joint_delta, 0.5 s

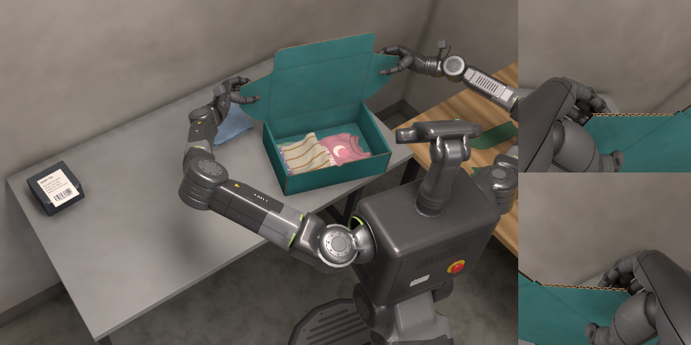R joints 78 66 -78 90 137 -22 23, 591 -240 253, 16 94 -32, 99 -17 0, 42, tips 15 19 124, 21 75 125, 4 75 125, -13 76 122, -27 78 109. L joints 112 45 -132 77 34 28 147, 629 165 253, 1 -95 -31, -100 -1 0, 42, tips 15 -18 124, 21 -75 126, 4 -75 125, -13 -76 122, -27 -78 109. Torso joints 286. Base. Camera -538 682 1560, 54 -26 -80, -39 -92 3

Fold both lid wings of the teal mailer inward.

R500500500500500500500498t500502500i500497500m500498500r500497500l500498500 L499502508517505482491498t500498500i500502500m500502500r500503500l500502500 B500500500
